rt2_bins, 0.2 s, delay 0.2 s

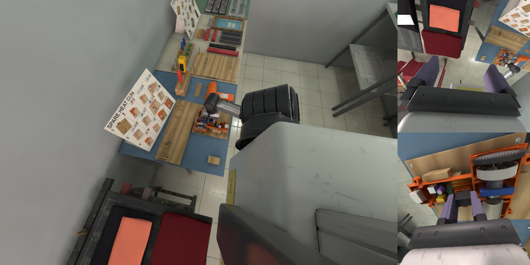R 157 -461 927, -7 11 -99, 100 -6 -8, 29. L 454 119 1521, 0 0 -100, 0 -100 0, 94. Base. Head -80 69. Camera 170 -55 1711, 6 -36 -93, -98 -17 0

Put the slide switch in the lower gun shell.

0 127 129 124 122 123 128 255 128 128 128 128 128 128 0 128 128 128 128 128
